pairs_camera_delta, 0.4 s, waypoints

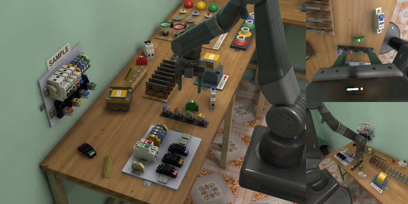R 143 -54 1543, 2 79 61, 97 13 -21, 66. Base. Camera 1058, -3 -78 -63

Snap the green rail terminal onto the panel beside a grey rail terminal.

position x=+16 y=+23 z=+43 rotation rx=+1.0 ry=-0.7 rz=-1.4 | base forward=+0 left=+0 turn_left=+0.0
